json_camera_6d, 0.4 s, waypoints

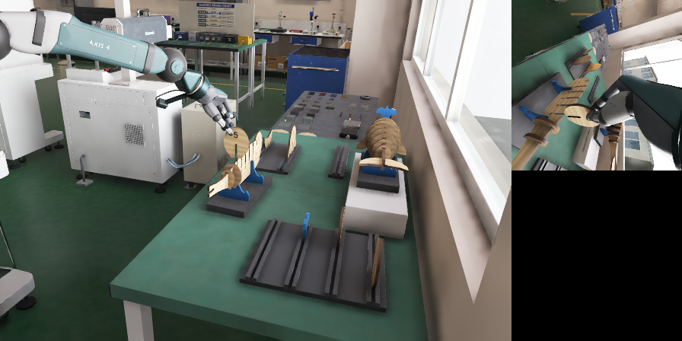R -66 -109 1062, 49 84 23, 35 -43 83, 0, tips 15 38 125, 16 55 126, 7 45 64. Base. Camera 541, 3 -92 -40
{"arm": {"position": [-0.066, -0.109, 1.062], "rotation": [-0.799, 0.328, 0.503, 0.349, -0.428, 0.833], "gripper": 0.000, "thumb": [0.015, 0.038, 0.125], "index": [0.016, 0.055, 0.126], "middle": [0.007, 0.045, 0.064]}, "base": [0.000, 0.000, 0.000]}

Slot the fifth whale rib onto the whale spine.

{"arm": {"position": [-0.067, -0.075, 1.078], "rotation": [-0.805, 0.334, 0.491, 0.342, -0.414, 0.843], "gripper": 0.000, "thumb": [0.017, 0.047, 0.122], "index": [0.017, 0.045, 0.123], "middle": [0.007, 0.045, 0.064]}, "base": [0.000, 0.000, 0.000]}
